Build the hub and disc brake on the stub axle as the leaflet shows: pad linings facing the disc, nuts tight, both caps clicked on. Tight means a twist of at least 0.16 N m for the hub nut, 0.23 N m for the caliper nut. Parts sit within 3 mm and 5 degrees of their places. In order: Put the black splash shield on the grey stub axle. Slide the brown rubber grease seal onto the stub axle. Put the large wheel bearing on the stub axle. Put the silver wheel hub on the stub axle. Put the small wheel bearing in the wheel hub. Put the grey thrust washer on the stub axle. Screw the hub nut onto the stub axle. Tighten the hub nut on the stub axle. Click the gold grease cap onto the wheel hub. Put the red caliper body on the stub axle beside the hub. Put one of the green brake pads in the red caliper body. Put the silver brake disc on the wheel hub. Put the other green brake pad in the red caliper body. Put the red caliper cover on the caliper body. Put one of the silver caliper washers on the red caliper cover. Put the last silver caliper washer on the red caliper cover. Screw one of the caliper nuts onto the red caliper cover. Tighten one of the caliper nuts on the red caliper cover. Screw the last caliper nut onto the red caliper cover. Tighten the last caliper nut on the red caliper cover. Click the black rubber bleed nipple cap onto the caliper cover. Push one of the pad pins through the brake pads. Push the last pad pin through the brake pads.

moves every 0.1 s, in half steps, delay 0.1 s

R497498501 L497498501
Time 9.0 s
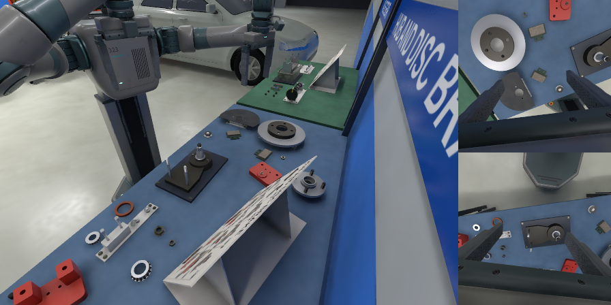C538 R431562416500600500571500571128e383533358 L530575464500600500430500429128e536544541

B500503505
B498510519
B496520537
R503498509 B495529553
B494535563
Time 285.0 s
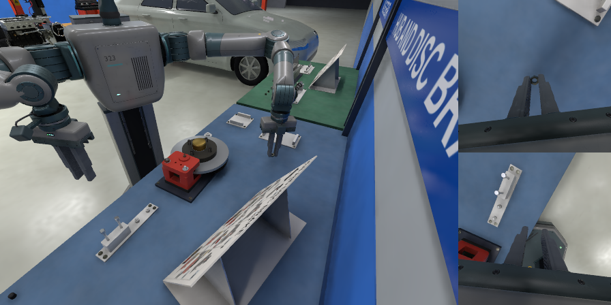C538 R401610359500600500401500515028e321543329 L546639423501600500599499516016e554548505

L367454435499462502500e494474412
L367454435499460502500
L367454435499460502500
L367454435500458500500
L367454435500458500500
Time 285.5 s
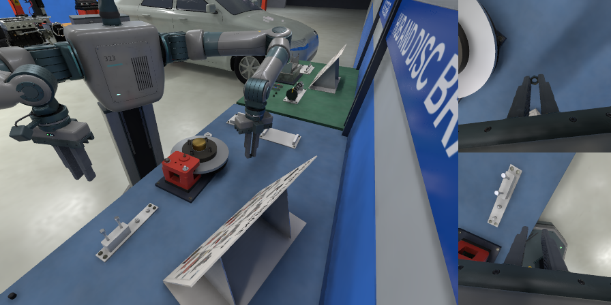C538 R401610359500600500401500515028e321544329 L520631411500600500591500542016e551543487

L367456435500458500500e469472384
L369456436499458502500e460464381
L369456436499460502500e454464381
L369456436499462502500
L369458436499464502500
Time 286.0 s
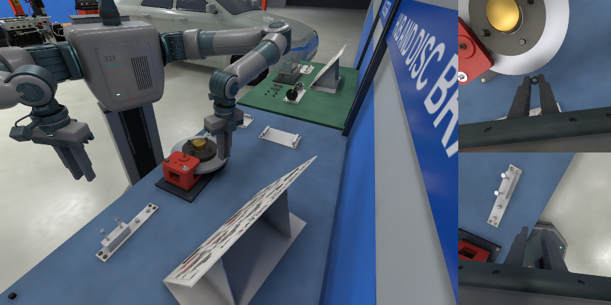C538 R401611358500600500401500515028e321544329 L494622398500600500576500565016e544536464

L371460437500466500500
L376464440500470500500
L391474447500476500500
L407486456499482502500
L436502470499488502500
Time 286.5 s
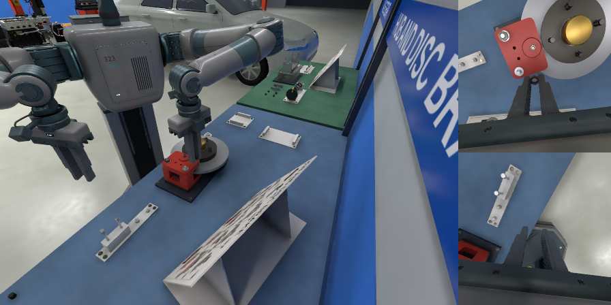C538 R400611358500600500401500515028e321544329 L471616386501600501562499579016e531532444

L461514484497492501500e475506465
L483516495
hold
hold
hold
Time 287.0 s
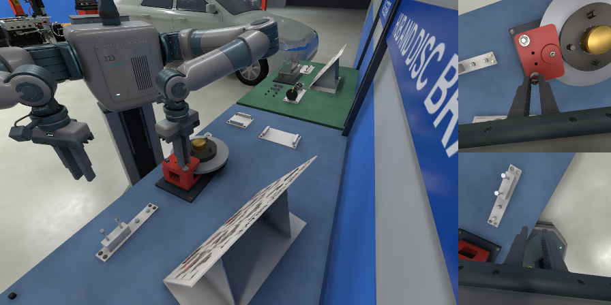C538 R401611358500600500401500515028e321543329 L466619384500600500559500581016e528533440

hold
hold
hold
L503498503
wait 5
L501500503
L501504503
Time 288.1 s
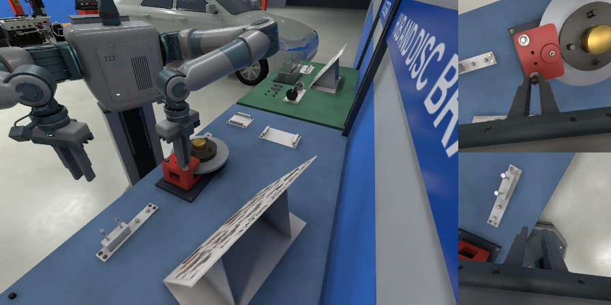C538 R401611358500600500401500515028e321543329 L467619384500600500559500581016e528533440

L501508503
L501510504
L501510504
L501510504
L501510503
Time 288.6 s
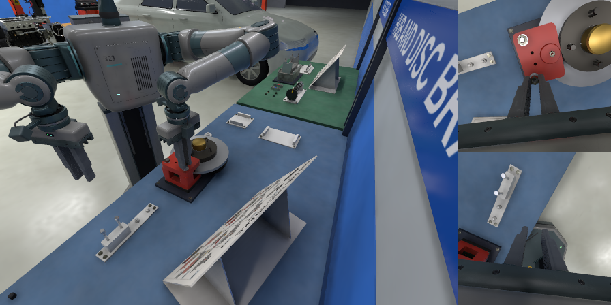C538 R401611358500600500401500515028e321543329 L467621384500600500559500581016e528534440

L499508502
hold
hold
L501498503500500500500
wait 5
L503498503501544498500
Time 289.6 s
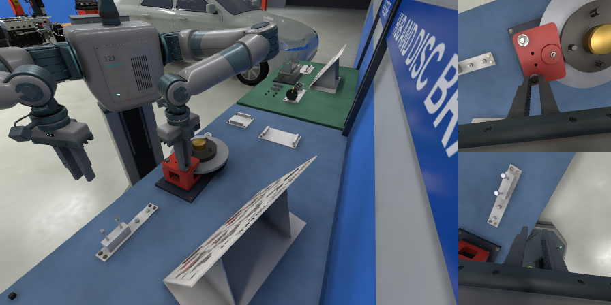C538 R401611358500600500401500515028e321543329 L467622384500600500559500581016e528535440

L503498503501590498500
L503498503500630500500
L503498503500646500500
L503498503500650500500e501512498
L503498503500652500500
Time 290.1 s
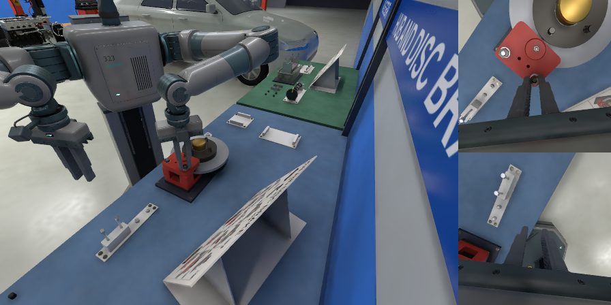C538 R401611358500600500401500515028e321543329 L467622384500600500598500519016e529538440

L503498503498652499500
L503498503498652499500
L503498503500652500500
L505498504500652500500e502510501
L505498504500652500500
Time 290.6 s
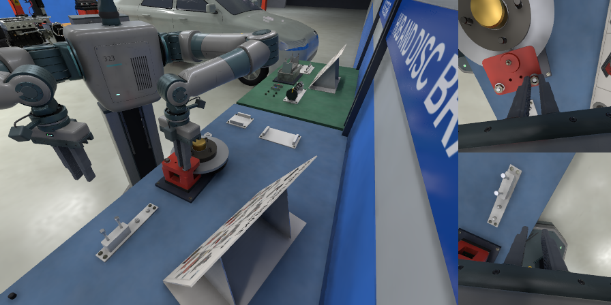C538 R401611358500600500401500515028e321543329 L466622384500600500567500426016e529540440

L505498504500652500500
L505498504500652500500
L506498502498652499500
L506498502498652499500e502510501
L506498502498652499500
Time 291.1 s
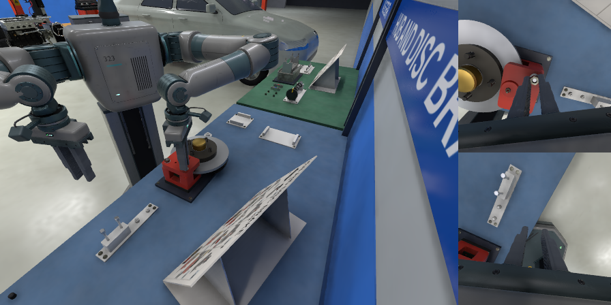C538 R401610358500600500401500515028e321543329 L466622384499600500472500404016e530543440

L506498502499652497500
L506498502499652497500
L506498502498652499500e497504497
L504498501498652499500
L504498501498654499500
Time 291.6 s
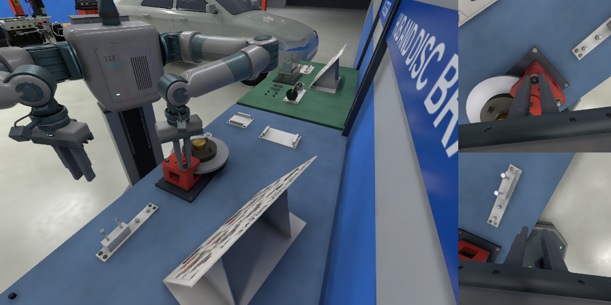C538 R401611358500600500401500515028e321544329 L466622384499600501404500474016e530544440

L504498501498646499500
L504498501498608499500
hold
L504498501498526499500
hold
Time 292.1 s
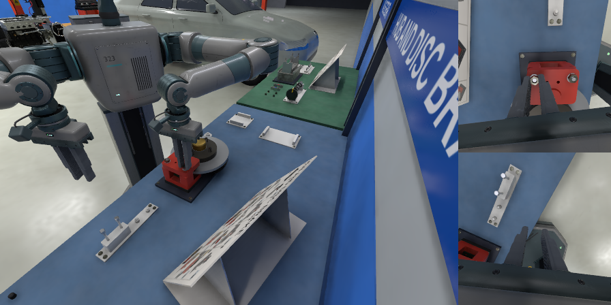C538 R401611358500600500401500515028e321544329 L467622384500600500408500539016e530545440

hold
hold
L501498503500500500500
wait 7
L501498503500500500514
L501498503500500500510
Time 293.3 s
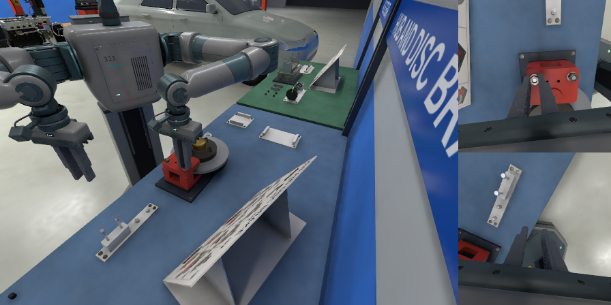C538 R401611358500600500401500515028e321544329 L467622384500600500408500540016e530545440

hold
L499498502498472499500
L499498502498430499500
L502498501498388499500
L502498501500364500500
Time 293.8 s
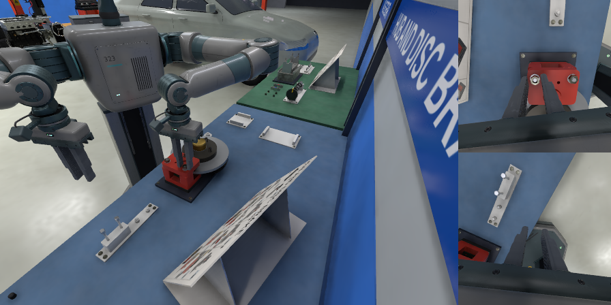C538 R401611358500600500401500515028e321544329 L467622384500600500402500522026e530545440

L501498503500354500500e498490499
L499500502500352500500
L499498502500352500500
L499500504500352500500
L501498504500350500500
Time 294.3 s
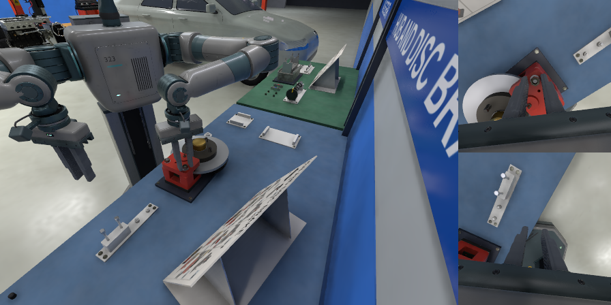C538 R401611358500600500401500515028e321544329 L467622384500600500427500432026e530543440

L501498504500350500500e500494500
L501498503500350500500
L499498502500352500500
L499498502500352500500e498488499
L499498502498352499500
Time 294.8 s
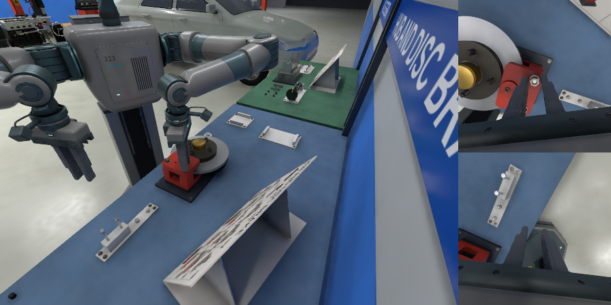C538 R401611358500600500401500515028e321544329 L467622384500600500519500402026e530542439

L501498503498350499500
L501498504498350499500
L501498504500350500500e498490499
L501498503500352500500
L499498502500352500500
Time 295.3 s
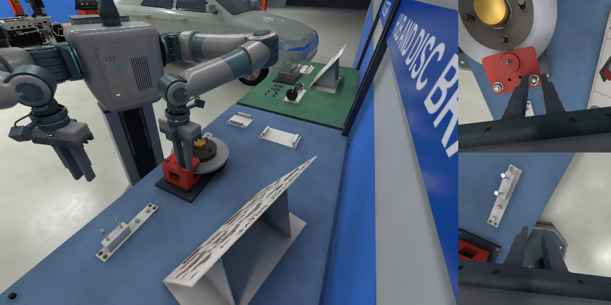C538 R401610358500600500401500515028e321544329 L467622384500600500593500464026e529539440

L499498502500352500500
L499498504500350500500e496488499
L501498504500350500500
L501498503498350499500
L499498502498352499500
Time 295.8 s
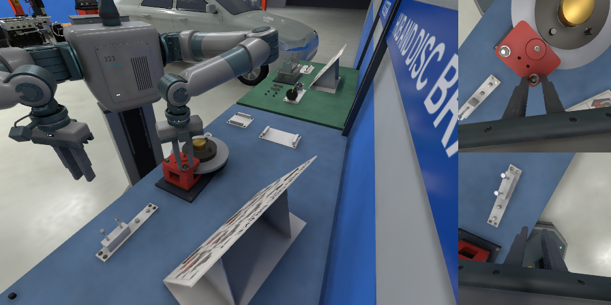C538 R401611358500600500401500515028e321544329 L467622384500600500580500560026e529537440

L499498502500352500500
L499500504500352500500e493484496
L499500504500378500500
L499498502500422500500
hold
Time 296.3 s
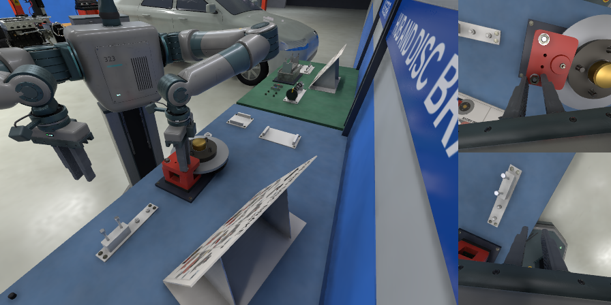C538 R401610358500600500401500515028e321544329 L467622384500600500499500600026e528534439

hold
hold
L501498504500500500474
hold
hold
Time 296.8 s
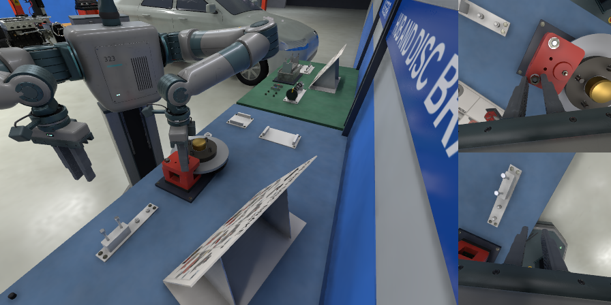C538 R401611358500600500401500515028e321544329 L467622384500600500489500599016e528534440

hold
hold
L499498502500528500500
L499498502500572500500
L499498502500612500500
L499498502500636500500
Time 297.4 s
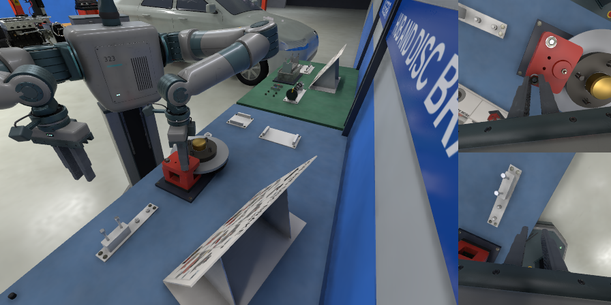C538 R401611358500600500401500515028e321544329 L467622384500600500509500600016e528535439

L499498502500644500500e503516499
L499498504500648500500
L501498504500648500500
L501498504500648500500
L501498504500648500500e504514501
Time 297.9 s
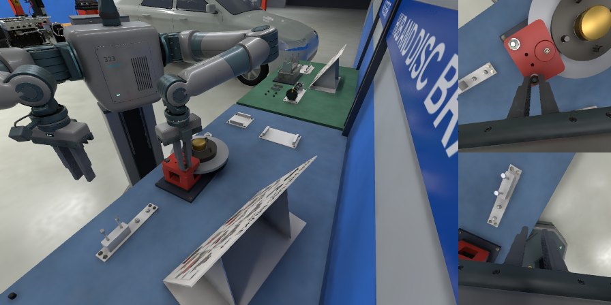C538 R401611358500600500401500515028e321544329 L467622384500600500587500549016e529538439

L501498504500650500500
L501498504500650500500
L503498505500650500500
L503498505500648500500e502510501
L503498505500648500500
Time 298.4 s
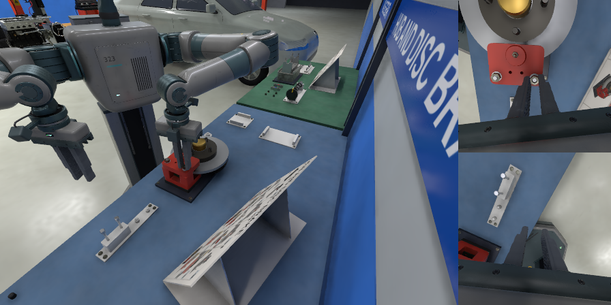C538 R400611358500600500401500515028e321544329 L466622384500600500588500452016e529541440

L503498505500648500500
L503498503500650500500
L503498503500650500500
L505498504500648500500e499508497
L505498504500648500500
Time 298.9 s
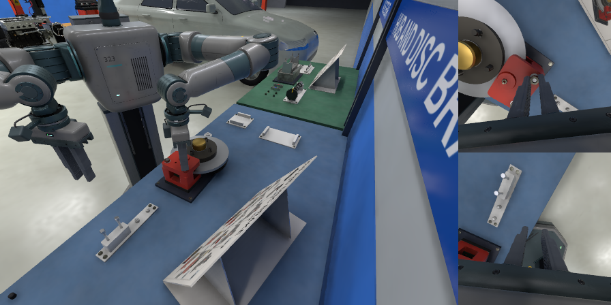C538 R401610358500600500401500515028e321544329 L466622384500600500506500400016e530543440

L506498502500648500500
L504498501500648500500
L504498501498648499500
L504498501498648499500e499508497
L504498501498650499500
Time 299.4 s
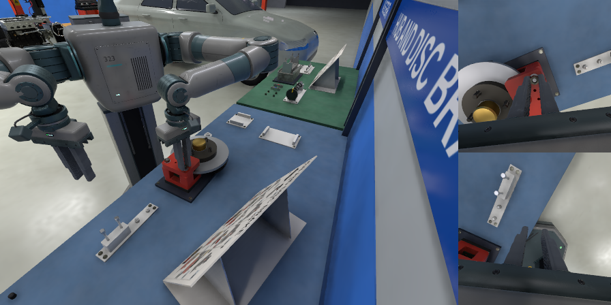C538 R401610358500600500401500515028e321544329 L466622384499600501419500441016e530545440

L504498501498650499500
L504498501498648499500
L502498501498620499500e500502500
L502498501498578499500
hold
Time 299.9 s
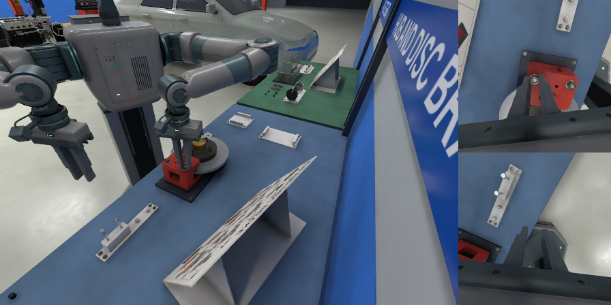C538 R401611358500600500401500515028e321544329 L467622384500600501405500531016e530545440

hold
hold
hold
L502498501500500500515
L502498501500498500510
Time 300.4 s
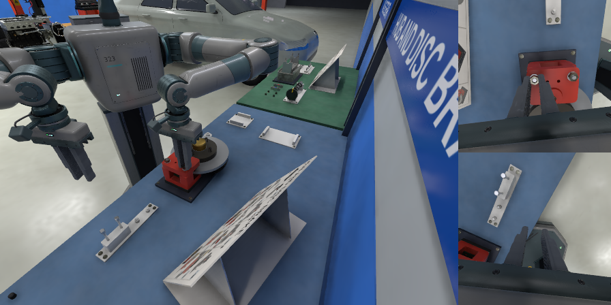C538 R401611358500600500401500515028e321544329 L467622384500600500409500541016e530545440

hold
L499498502498470499500
L499498502498428499500
L499498502498388499500
L501500503500364500500
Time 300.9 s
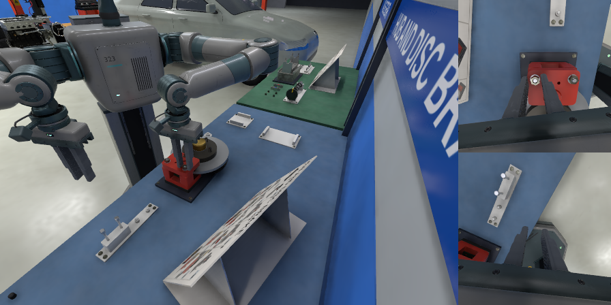C538 R401611358500600500401500515028e321544329 L467622384500600500402500522026e530545440

L501500503500356500500e500494500
L501498504500352500500
L499498504500352500500
L499498504500352500500
L499498502500352500500e498490499
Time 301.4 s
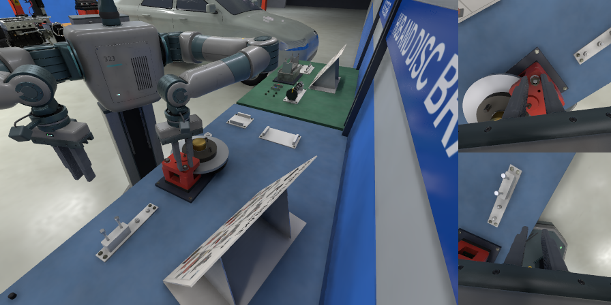C538 R401611358500600500401500515028e321544329 L467622384500600500427500432026e530544439

L501498503500350500500
L501498503500350500500
L499498502498350499500
L499498502498350499500
L499498504498352499500
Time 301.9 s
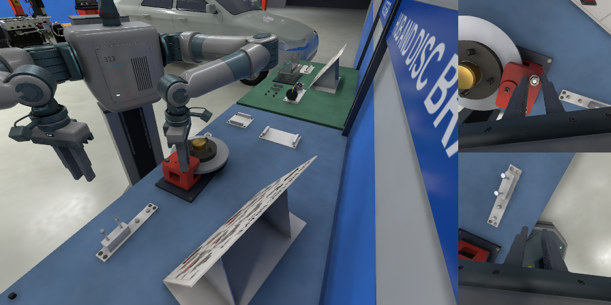C538 R401611358500600500401500515028e321544329 L467622384500600500519500402026e530542439

L501498504500352500500e498490499
L501498504500352500500
L501498503500350500500
L499498502500350500500
L499498502498350499500e498488499
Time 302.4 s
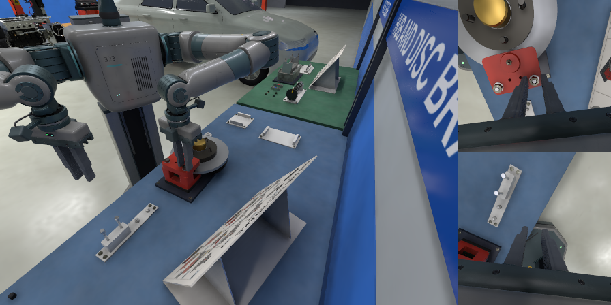C538 R401611358500600500401500515028e321544329 L467622384500600500593500464026e529540439

L499498502498352499500
L501498503500352500500
L501500504500352500500
L501500503500350500500e496488499
L499498502500350500500
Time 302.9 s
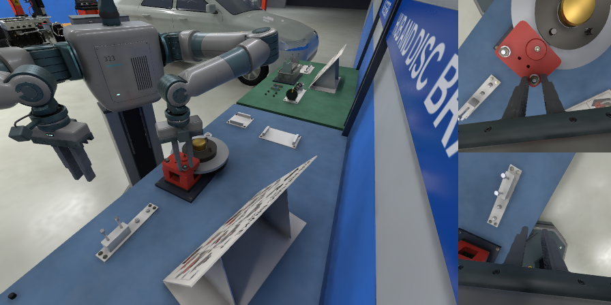C538 R401611358500600500401500515028e321544329 L467622384500600500581500559026e529538440

L499498502500350500500
L499496504500352500500
L501498504500380500500
L499498504500422500500
hold
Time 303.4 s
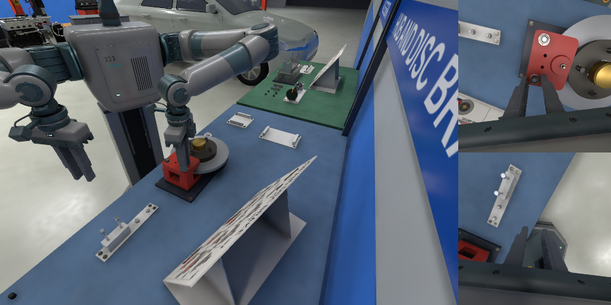C538 R401611358500600500401500515028e321544329 L467622384500600500499500600026e528535440

L499498502
hold
L501498503500500500474
hold
hold
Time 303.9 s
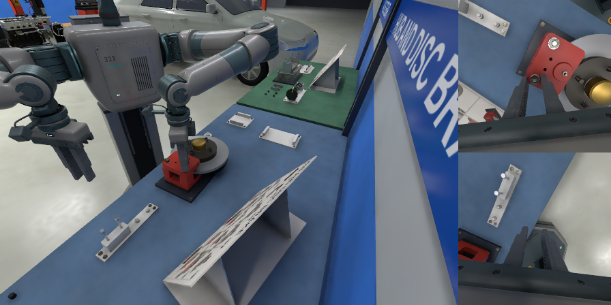C538 R401611358500600500401500515028e321544329 L467622384500600500489500599016e528535439

hold
hold
L501498503500528500500e497496497
L501498503500572500500
L501500503500612500500
L501500503500636500500
